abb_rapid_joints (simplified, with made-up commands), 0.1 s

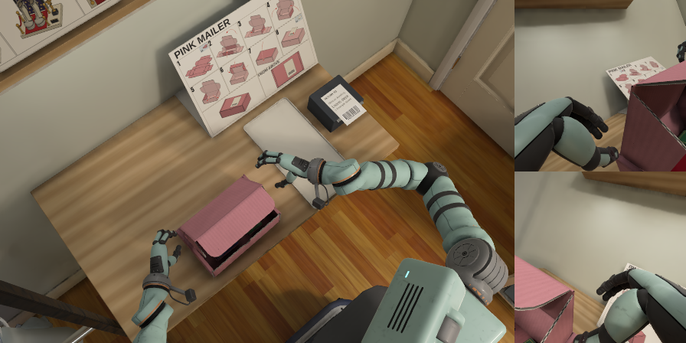R joints 51 41 -28 121 49 -73 81, 553 -59 1036, 36 51 -78, 87 11 48, 60, tips 12 3 104, 18 75 105, 3 76 106. L joints 80 86 -86 106 54 6 63, 577 225 993, 27 -60 -75, -85 22 -48, 22, tips 13 -22 104, 17 -57 105, 3 -57 105. Torso joints 218. Base. Camera 217 257 2222, 28 -23 -93, -64 -77 0
T_ROB_R: MoveAbsJ [50.7,41.4,-28.4,120.9,48.9,-72.6,80.9], v10, fine, tool0;
T_ROB_R: g_MoveTo 59.7;
T_ROB_R: Set_thumb [12.3,3.0,104.4];
T_ROB_R: Set_index [18.0,74.9,105.4];
T_ROB_R: Set_middle [3.4,75.8,105.6];
T_ROB_L: MoveAbsJ [79.9,85.7,-86.1,106.3,54.4,5.5,63.5], v10, fine, tool0;
T_ROB_L: g_MoveTo 22.2;
T_ROB_L: Set_thumb [12.6,-21.9,104.3];
T_ROB_L: Set_index [17.4,-56.7,104.9];
T_ROB_L: Set_middle [3.4,-56.6,105.2];
Set_torso [217.9];
Set_base [0.0,0.0,0.0];

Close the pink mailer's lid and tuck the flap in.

T_ROB_R: MoveAbsJ [57.2,41.6,-30.5,121.2,55.5,-85.8,86.2], v300, fine, tool0;
T_ROB_R: g_MoveTo 59.9;
T_ROB_R: Set_thumb [12.4,3.1,104.6];
T_ROB_R: Set_index [18.0,75.4,105.4];
T_ROB_R: Set_middle [3.4,75.9,105.8];
T_ROB_L: MoveAbsJ [103.5,81.5,-114.4,101.3,44.1,12.3,74.9], v1500, fine, tool0;
T_ROB_L: Set_thumb [12.8,-22.0,104.3];
T_ROB_L: Set_index [17.2,-57.4,105.0];
T_ROB_L: Set_middle [3.6,-56.5,104.8];
Set_base [-0.1,0.0,0.0];
